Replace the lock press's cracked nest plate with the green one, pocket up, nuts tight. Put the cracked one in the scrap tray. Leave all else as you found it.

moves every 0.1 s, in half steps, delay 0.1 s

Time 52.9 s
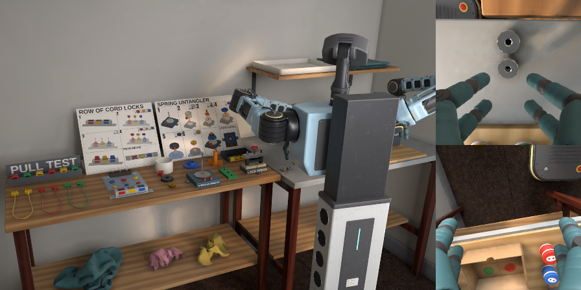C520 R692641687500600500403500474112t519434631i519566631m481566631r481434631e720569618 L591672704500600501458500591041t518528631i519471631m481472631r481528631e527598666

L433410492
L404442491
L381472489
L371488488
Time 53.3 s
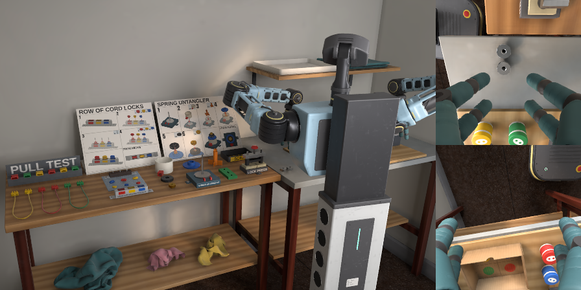C520 R692641687500600500403500474112t519434631i519566631m481566631r481434631e720569618 L583656703500600501458499591041t518528631i519471631m481472631r481528631e519591661

L368498488
L368502488
L371508488
L381520489
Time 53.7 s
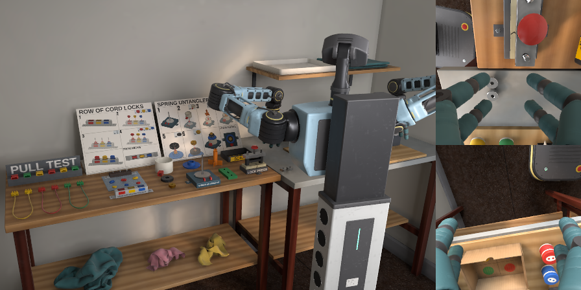C520 R692641687500600500403500474112t519434631i519566631m481566631r481434631e720569618 L561655701501600501458500591041t518528631i519471631m481472631r481528631e504592650

L418544491
L456564494
L487566496e500520506
L499552499
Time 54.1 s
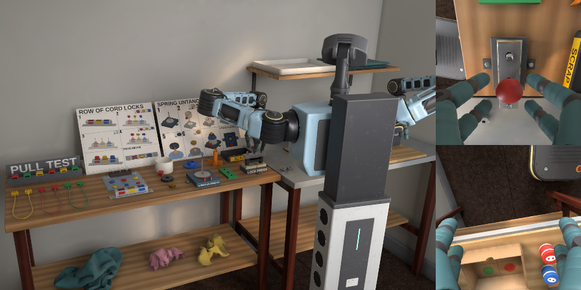C520 R691641687500600500403500474112t519434631i519566631m481566631r481434631e720569618 L546661700501600500458500591041t518528631i519471631m481472631r481528631e496596642

L501530499
L500514497
hold
hold
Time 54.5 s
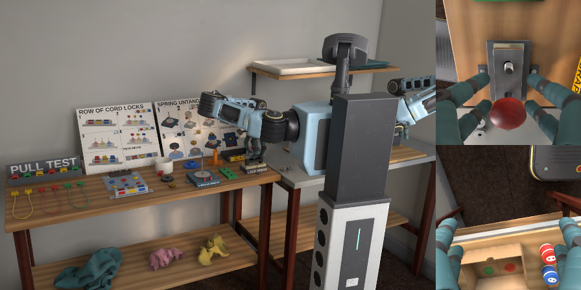C520 R692641687500600500403500474112t519434631i519566631m481566631r481434631e721568619 L545667700500600500458500591041t518528631i519471631m481472631r481528631e496597643

hold
Lt500495500i500506500m500505500r500495500
Lt500498500i500503500m500502500r500498500
Lt500493499i500512498m500512498r500488498
Lt500496500i500505500m500504500r500496500
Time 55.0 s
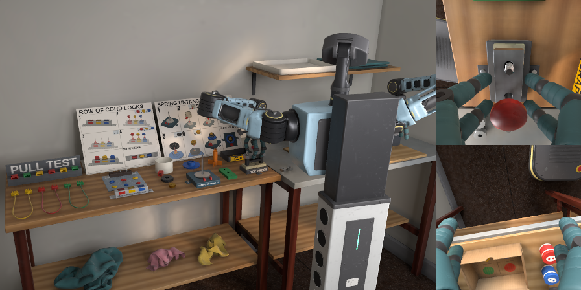C520 R691641687500600500403500474112t519434631i519566631m481566631r481434631e720568619 L545668700500600500458500591035t518525631i519474631m481474631r481526631e496597643

Lm500504501r500496501
Lt500499500i500503500m500502500r500497500
Lt500492497i500515495m500515495r500485495
Lt500485494i500525489m500525489r500475489
L499498499t500483493i500527487m500527487r500472487
L499486499t500484494i500526488r500473488
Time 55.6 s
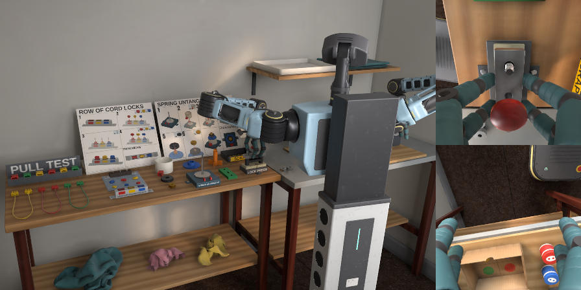C520 R691641687500600500403500474112t519434631i519566631m481566631r481434631e721568619 L545668700500600500458500591025t518521630i519480630m481480630r481521630e496597643

L499472499m500526488
L500452497
L506442500
L534444513
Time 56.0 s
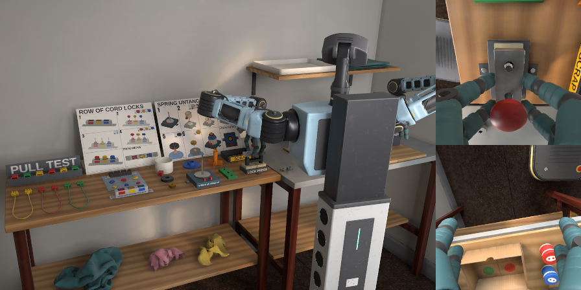C520 R692641687500600500403500474112t519434631i519566631m481566631r481434631e720568619 L545664700500600500458500591024t518520630i519480630m481480630r481520630e496596643

L569460527
L599476541
L613490547499498501500
L617498548
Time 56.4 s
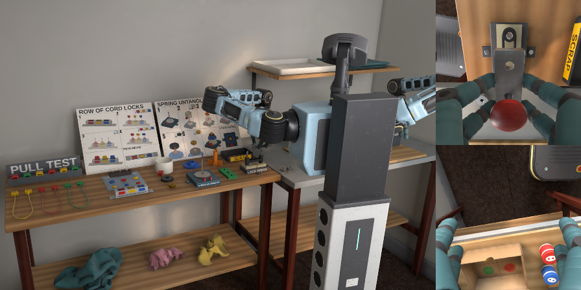C520 R691641687500600500403500474112t519434631i519566631m481566631r481434631e720568619 L554657704500600500458500591024t518520630i519480630m481480630r481520630e502593649

L616510547e598504568
L601538539e588518556
L579570531e578530546
L549598519
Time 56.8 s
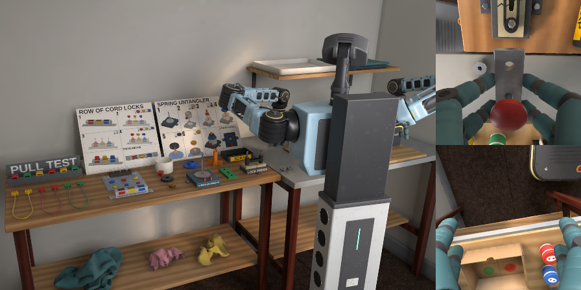C520 R692641687500600500403500474112t519434631i519566631m481566631r481434631e720568618 L574658712499600499458501591024t518520630i519480630m481480630r481520630e518594661

L523612508
L504604501
L497584497
L497558497
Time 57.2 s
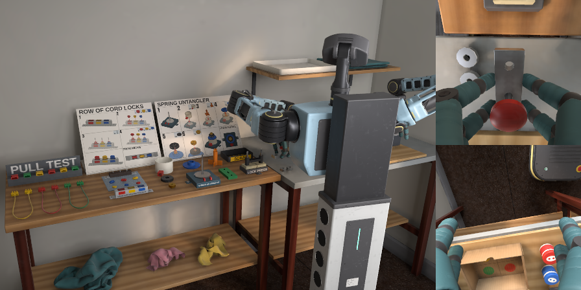C520 R692641687500600500403500474112t519434631i519566631m481566631r481434631e720569618 L580676715499600499458501591024t518520630i519480630m481480630r481520630e525602665

L498536496
L498518496
L497508497
hold
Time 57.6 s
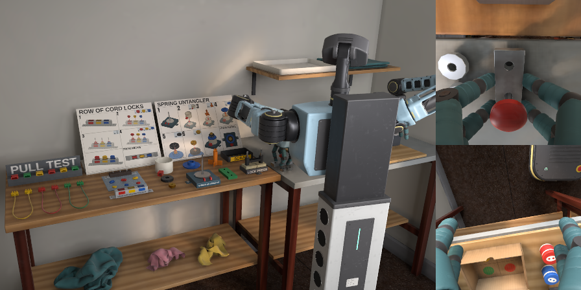C520 R692641687500600500403500474112t519434631i519566631m481566631r481434631e720569618 L580684715499600499458500591024t518520630i519480630m481480630r481520630e526606666

hold
Lt500492498i500514495m500514495r500486495
Lt500501500i500501500m500500501r500501500
Lt500502500i500498500m500498500r500502500
Lt500504500i500496500m500496500r500504500
hold
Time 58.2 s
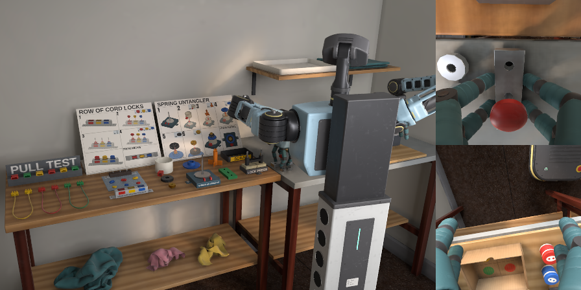C520 R692641687500600500403500474112t519434631i519566631m481566631r481434631e720569618 L580684715500600500458500591028t518523630i519478631m481478631r481522630e526606666

hold
Li500497500m500498500r500502500
Lt500501500m500497500r500502500
Lt500502501i500497501r500502501
hold
L500490497
